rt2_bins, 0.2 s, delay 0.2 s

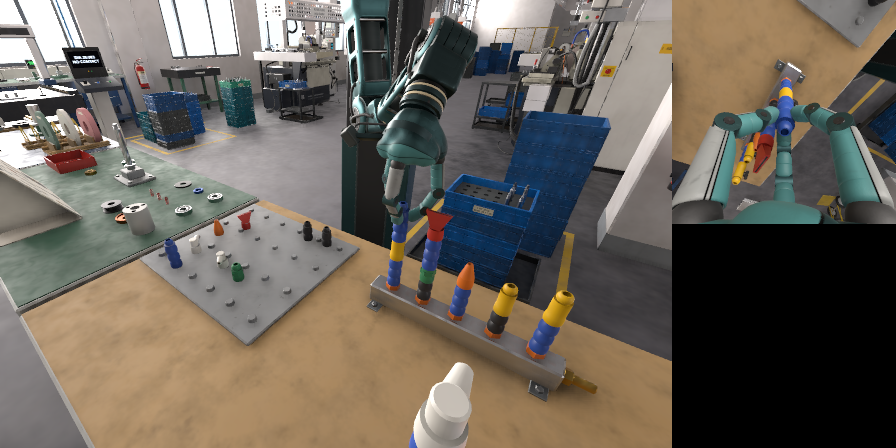R 383 212 197, 2 -1 -100, -98 19 -3, 15, tips 0 -15 152, 15 9 152, -13 8 151. Base. Camera 815 308 438, -76 -38 -52, -45 89 -1

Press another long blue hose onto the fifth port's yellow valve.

0 128 128 128 128 128 128 219 128 119 132 138 135 133 118 134 133 128 128 128
